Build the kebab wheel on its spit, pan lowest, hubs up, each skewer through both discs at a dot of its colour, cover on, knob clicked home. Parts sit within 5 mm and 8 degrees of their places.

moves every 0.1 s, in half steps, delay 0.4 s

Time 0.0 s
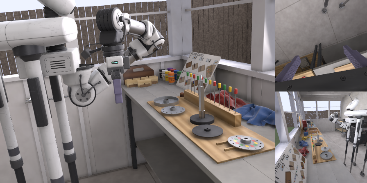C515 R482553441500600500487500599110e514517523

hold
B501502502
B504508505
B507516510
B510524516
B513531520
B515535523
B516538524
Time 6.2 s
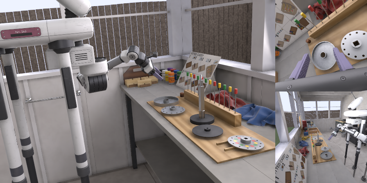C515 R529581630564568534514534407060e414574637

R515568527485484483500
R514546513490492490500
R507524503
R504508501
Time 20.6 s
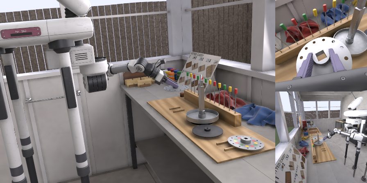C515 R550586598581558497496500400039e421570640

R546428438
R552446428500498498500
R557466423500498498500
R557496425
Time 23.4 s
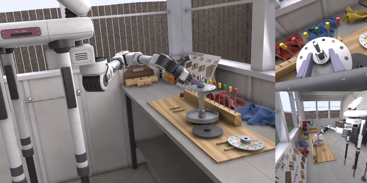C515 R576582563582557499499500400039e475550637

R500556498
R500572498e501542504
R498580498e502550502
R498580498
R500568498e502544498
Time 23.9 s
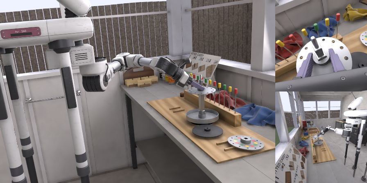C515 R576589563582557499499500400039e476555637

R500554498
R498538498
R498528498498500502521
R500514498
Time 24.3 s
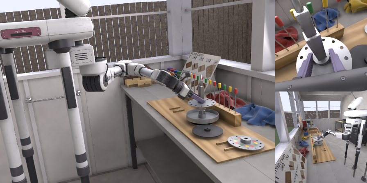C515 R576604563582557499499500400039e476564638

R500504498
R500502500500500500500
hold
hold
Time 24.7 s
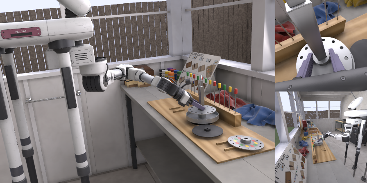C515 R576612563582557499499499400039e476570637

hold
hold
R487492502500500502503
R470482498499500504503
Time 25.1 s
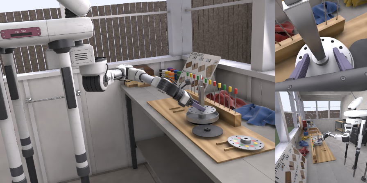C515 R576612563582557499499499400060e476570637

R454470483499500504503e488472508
R447464466e507472497
R459472437502498502500e550482481
R478482410e593496459
R501492398500496500500e617504441
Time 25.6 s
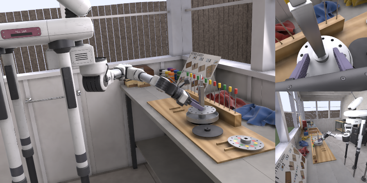C515 R571609562581559498499499400063e474567638

R515494399500494498500
R525498401500494498500
R532500404500494498500
R542500408501492496500
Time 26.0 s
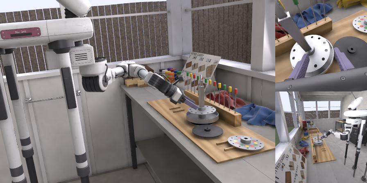C515 R564604550580560499500499400063e484565634

R548500409501492496500e579504403
R553502412500494498500e567496403
R558504417500494500500
R566504421500494500500
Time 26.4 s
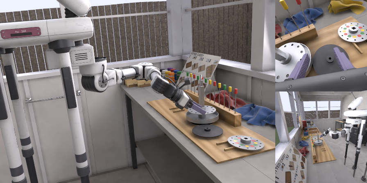C515 R569603528581559503504499400063e509567616

R569504426500496498500
R568504433500496498500
R566504443500496500500
R553504459
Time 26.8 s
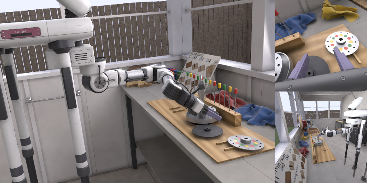C515 R581604509581558508510500401063e524568594

R535502476
R518500489
hold
hold
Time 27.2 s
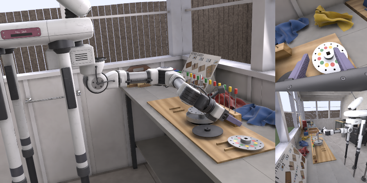C515 R596605494581557512514500401063e531569576

hold
R507516503500500502497
R513536507499500506500
R519554510496500511500
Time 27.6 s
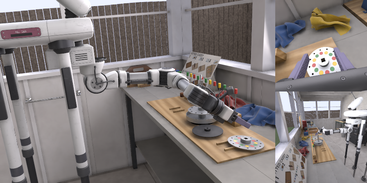C515 R600605491581557512514500401063e532569572

R519562510495500513500
R513556507498500510500
R508546501
R502538500
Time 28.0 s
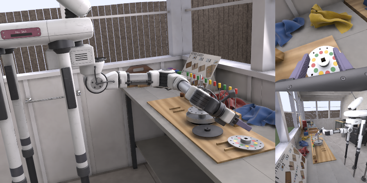C515 R602610492579560511514500401060e532571572

R500532500
R498520500
hold
hold
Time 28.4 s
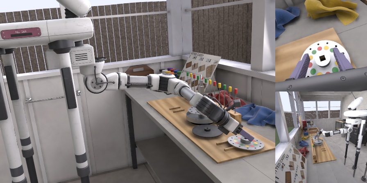C515 R605622493576565510514499401060e531576572

R500498500500500500470
hold
hold
hold
hold
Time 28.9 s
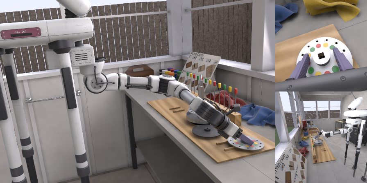C515 R605625493576565510514499401060e531579572

hold
R500498500
R500484502
R499464506
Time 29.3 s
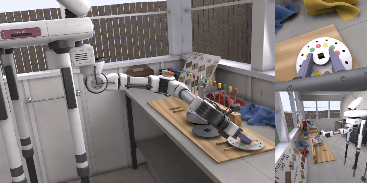C515 R605625493576565510514499401039e531579572

R495438515
R491420527e498454530
R485408538
R481406545500500498500
R481408549
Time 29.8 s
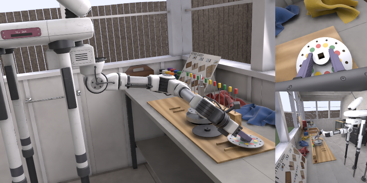C515 R604622493576565510514499401039e531577572

R480410553501498496500
R477412559501498496500
R474414562503500496500
R473418566503500496500
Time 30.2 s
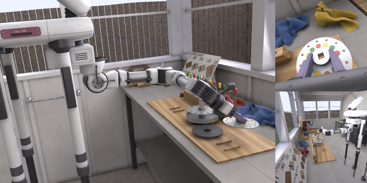C515 R601603501576564510514499401039e530567581

R473424570501500496500
R472430574501500496500
R469434578501498496500
R468440584501498496500
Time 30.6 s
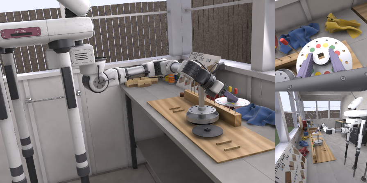C515 R596584513578562511514499401039e525558593

R465450587501500496500
R464464593501500496500
R462476595
R465494591
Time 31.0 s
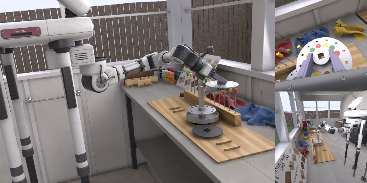C515 R590568529579560511514500401039e516552606

R468508584
R476518561
R485520536
R493514515
